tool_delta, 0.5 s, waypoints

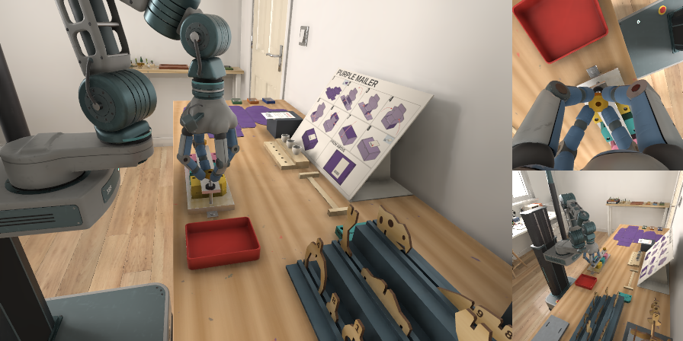R -84 285 544, 0 100 0, -56 0 83, 23, tips 0 -20 157, 22 0 157, 0 22 157, -20 0 157. Base. Camera 1186, 2 46 89, 100 -5 0

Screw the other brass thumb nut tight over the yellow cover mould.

R500500510500500500485t500509496i486500493m500486493r514500493 B500500500
